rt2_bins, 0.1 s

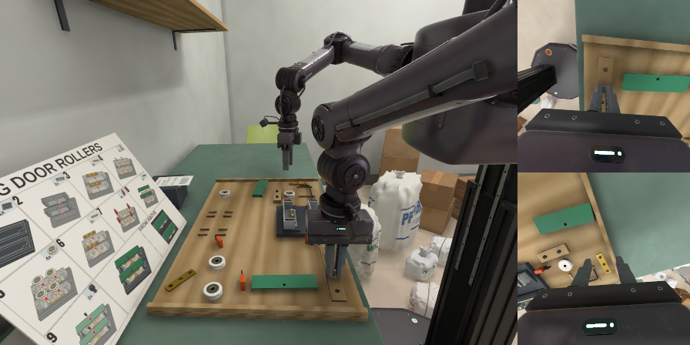R 425 -269 903, 0 0 -100, -26 -97 0, 45. L 353 203 854, 0 0 -100, 100 0 0, 6. Base. Camera 459 624 1221, 7 -93 -36, -100 -7 -4

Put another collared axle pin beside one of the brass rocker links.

0 128 128 128 128 128 128 150 129 125 139 128 128 128 254 128 128 128
